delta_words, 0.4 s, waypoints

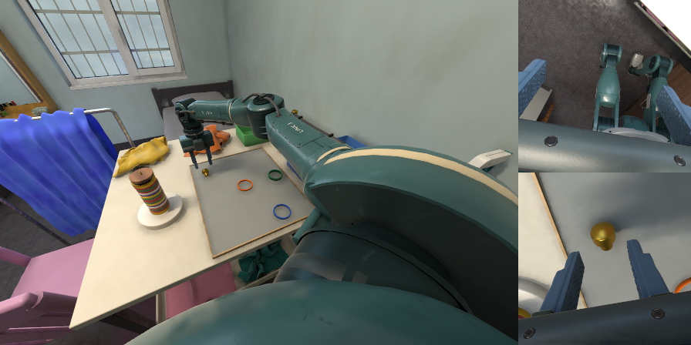R -221 417 540, 4 100 -8, 89 0 47, 44. L -391 143 -48, 0 100 0, 65 0 76, 110. Base. Head -50 41. Camera 486, 0 65 76, 100 0 0

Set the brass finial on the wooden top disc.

R left 1 down 44 away 4 cw 1 L right 0 B500500500
